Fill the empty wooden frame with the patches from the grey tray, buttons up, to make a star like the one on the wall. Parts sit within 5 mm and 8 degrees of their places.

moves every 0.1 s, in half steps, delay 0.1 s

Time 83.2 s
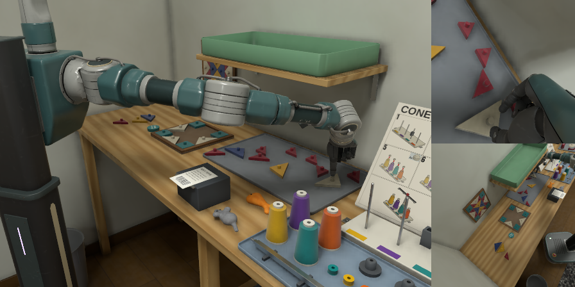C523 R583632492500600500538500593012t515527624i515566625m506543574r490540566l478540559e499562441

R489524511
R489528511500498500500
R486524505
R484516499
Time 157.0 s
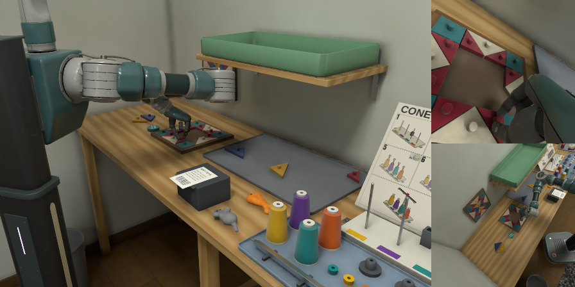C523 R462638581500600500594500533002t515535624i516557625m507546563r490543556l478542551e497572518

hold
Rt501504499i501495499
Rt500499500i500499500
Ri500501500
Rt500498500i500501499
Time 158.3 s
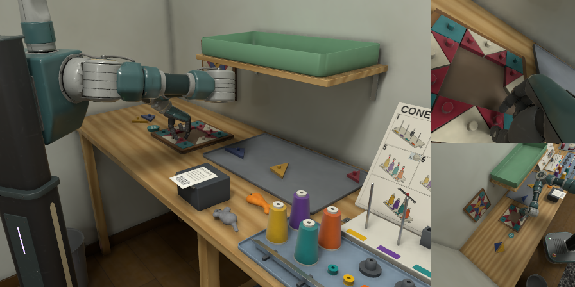C523 R462638581500600500594500533012t515528624i515566625m507544569r490541562l479539557e497572518

R523458484r500500502
R552454468500504500500
R583464450500506500500m500500502r500500501l501500501
R604482438500508500500m500500502r500499501e542472385
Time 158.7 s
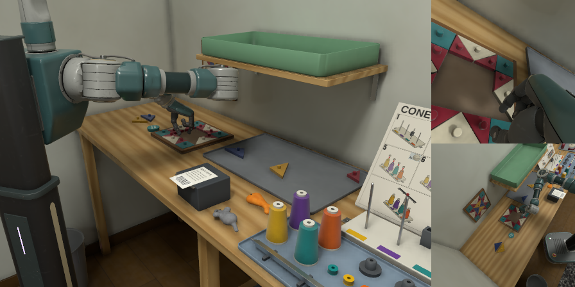C523 R467631578500600500595500532012t515528624i515566625m506544571r490541564l478539559e501569512

R616494434500510500500m500500502e535474375
R617500431500510500500m500500502r500499501e525476374
R617500431500510498500m500500502
R617500431500508498500
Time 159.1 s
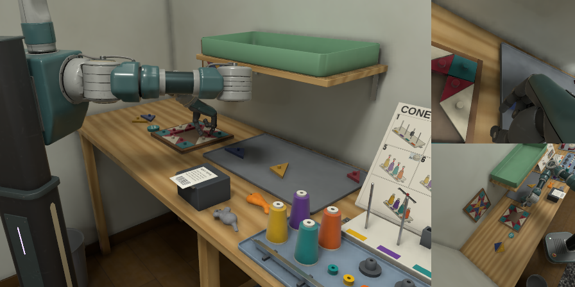C523 R490629565499600500597501526012t515528624i515566625m506543573r490540565l479539559e507564489

R617500431500508498500
R617500431500510500500
R618502433500510500500
R616506434500510498500
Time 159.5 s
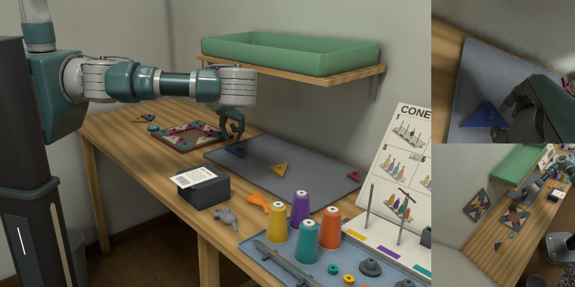C523 R514629552500600500598500520012t515528624i515566625m506543574r490540566l479539559e507560466

R615508432500508498500
R615508432500508498500
R617506431500510500500
R617502431502510500500
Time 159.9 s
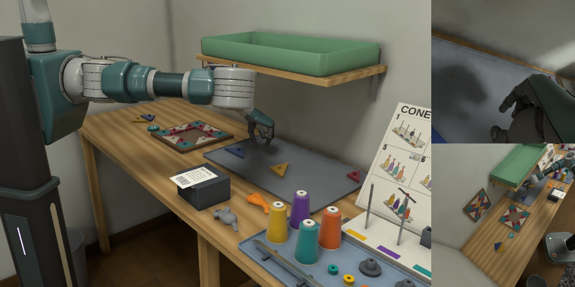C523 R538631538500600500599500514012t515528624i515566625m506543574r490540566l479539559e504558453

R617500431502510500500
R615500432500510498500
R616500434500510498500
R616500434500508498500
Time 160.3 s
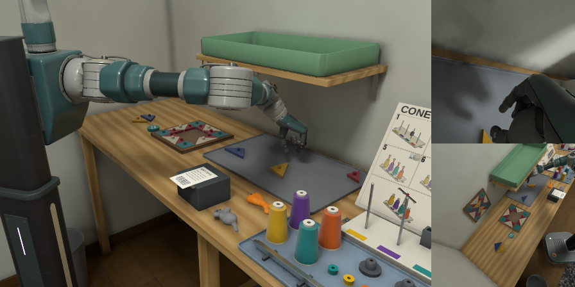C523 R562631525499600500600501507012t515528624i515566625m506543574r490540566l479539559e502556448

R614498434500508498500
R610498434500508498500
R598500439500508500500
R580502448500508500500
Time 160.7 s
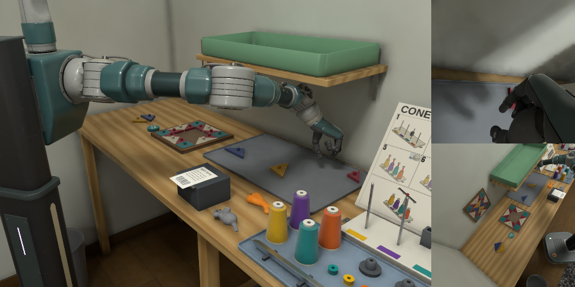C523 R586631512499600500600501501012t515528624i515566625m506543574r490540566l479539559e503557451

R559502462
R538504475500504498500
R519504485
hold
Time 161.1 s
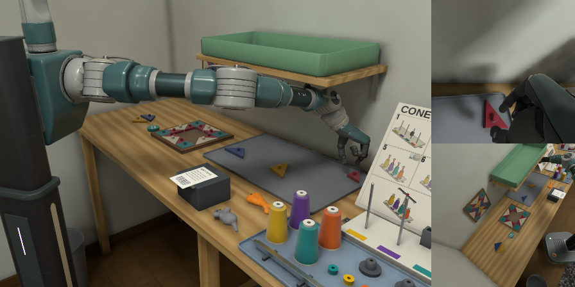C523 R601632503499600500600501497012t515528624i515566625m506543574r490540566l479539559e506559458

R494500496
hold
hold
R498512494
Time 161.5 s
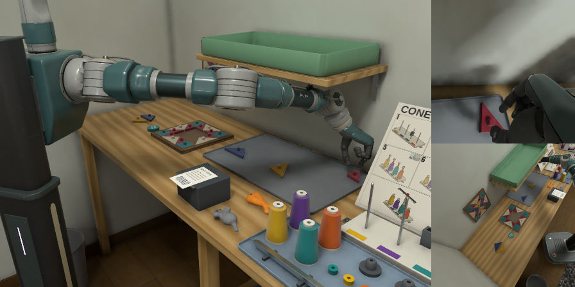C523 R602632502500600500600500497012t515528624i515566625m506543574r490540566l479539559e506560459

R501522490
R497528492
R492526497
R490520499
